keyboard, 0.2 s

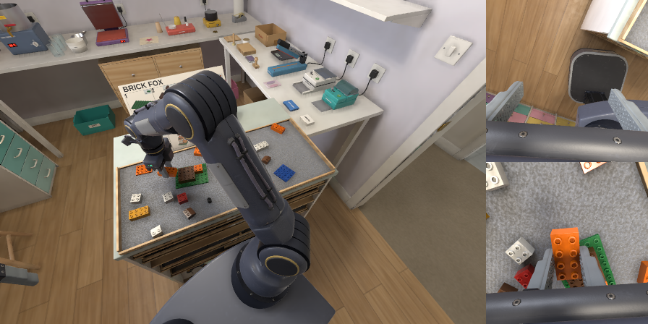R -282 582 411, -1 100 0, 8 0 100, 30. L -452 427 8, 0 100 0, 76 0 65, 110. Base. Head -40 52. Camera 660, 0 79 61, 100 0 0

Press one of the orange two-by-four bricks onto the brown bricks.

R> d35 f3 w21 q11 x30
